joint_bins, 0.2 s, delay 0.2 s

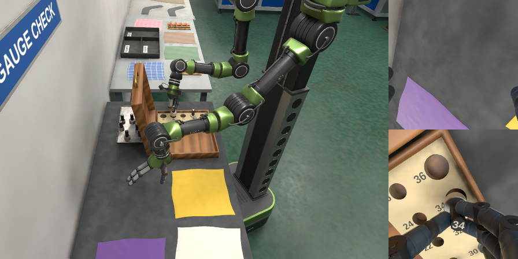R joints 12 -13 114 32 -80 124, 418 -234 93, -3 -1 -100, -71 -71 3, 5, tips 0 -10 144, 12 11 146, -12 14 146. L joints 0 37 56 0 -104 0, 727 221 135, 48 0 -88, -88 0 -48, 126, tips 0 75 145, 12 -74 147, -12 -74 147. Torso joints 781. Base. Camera 919 875 1015, -38 -65 -66, -89 45 7

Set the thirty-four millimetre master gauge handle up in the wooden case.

127 129 125 126 129 129 0 128 128 128 128 128 128 128 128 128 128 128 128 128 128 128 255 128 128 128 128 128 128 128 128 128 128 128 128 128
